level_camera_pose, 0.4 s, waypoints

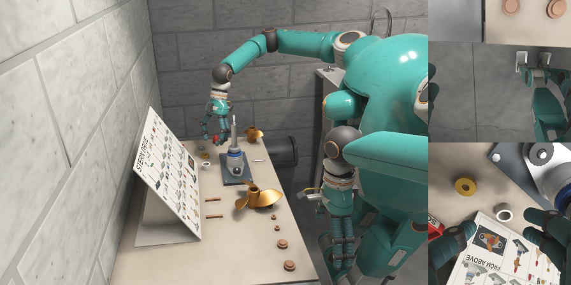R -35 555 1056, -19 95 -25, 75 -2 -66, 49, tips 0 -33 145, 12 33 146, -12 33 147. L 231 546 547, 0 100 0, -5 0 100, 126, tips 0 75 145, 12 -74 147, -12 -74 147. Base. Camera 1453, -3 47 88, 100 5 0
R491639514481595475575498434049t500500500i500500500m500500500 L558637387500600500495500600126t500500500i500500500m500500500 B500500500

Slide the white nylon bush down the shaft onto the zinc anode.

R487647506480595475575498434050
